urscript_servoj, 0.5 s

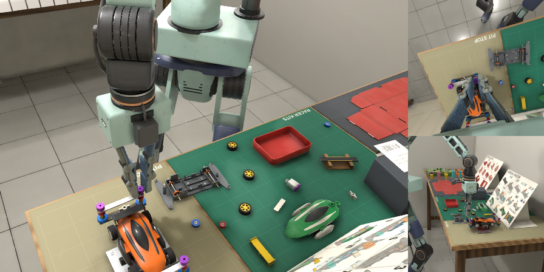R joints 7 38 13 99 -12 45 -32, 543 25 97, 0 0 -100, -70 71 0, 13. Torso joints 365. Base. Camera 951 201 576, -76 -12 -64, -21 97 6
servoj([0.1232, 0.6621, 0.2334, 1.7210, -0.2082, 0.7794, -0.5658])
rq_move(232)
set_torso([0.365])
set_base([0.000, 0.000, 0.0000])

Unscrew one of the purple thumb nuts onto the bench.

servoj([0.3173, 0.7093, 0.5003, 1.7177, -0.4355, 0.8213, -1.5015])
rq_move(255)
set_base([0.000, 0.000, 0.0001])
